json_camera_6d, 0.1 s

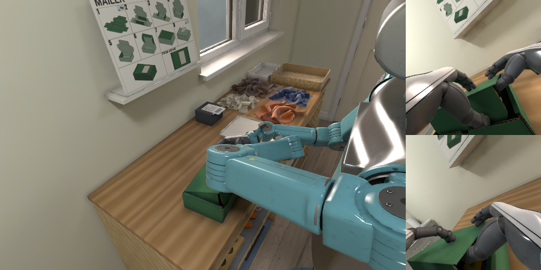R 79 85 880, -47 68 -56, -87 -22 45, 66, tips 13 6 124, 21 87 126, 5 88 125. L 108 113 833, -33 63 70, 93 37 10, 69, tips 14 -3 124, 21 -85 125, 5 -89 125. Base. Camera 686, -6 -81 -58
{"right": {"position": [0.079, 0.085, 0.880], "rotation": [-0.182, -0.698, -0.693, -0.866, -0.220, 0.449], "gripper": 0.066, "thumb": [0.013, 0.006, 0.124], "index": [0.021, 0.087, 0.126], "middle": [0.005, 0.088, 0.125]}, "left": {"position": [0.108, 0.113, 0.833], "rotation": [0.193, -0.686, 0.702, 0.925, 0.365, 0.103], "gripper": 0.069, "thumb": [0.014, -0.003, 0.124], "index": [0.021, -0.085, 0.125], "middle": [0.005, -0.089, 0.125]}, "base": [0.000, 0.000, 0.000]}

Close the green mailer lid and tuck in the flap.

{"right": {"position": [0.081, 0.085, 0.885], "rotation": [-0.177, -0.698, -0.694, -0.867, -0.223, 0.446], "gripper": 0.065, "thumb": [0.015, 0.008, 0.125], "index": [0.021, 0.087, 0.126], "middle": [0.004, 0.087, 0.125]}, "left": {"position": [0.107, 0.113, 0.828], "rotation": [0.178, -0.644, 0.744, 0.968, 0.248, -0.016], "gripper": 0.059, "thumb": [0.016, -0.010, 0.125], "index": [0.021, -0.084, 0.125], "middle": [0.004, -0.085, 0.125]}, "base": [0.000, 0.000, 0.000]}
